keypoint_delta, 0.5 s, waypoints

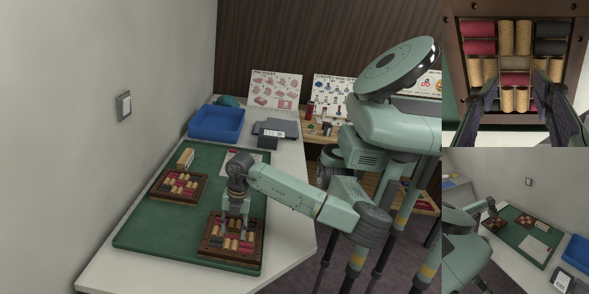R 84 679 719, 0 100 0, 98 0 -18, 50. Base. Camera 741, 3 46 89, 100 -6 0

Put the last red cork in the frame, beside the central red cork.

R508480689499501500499501500 B500500500
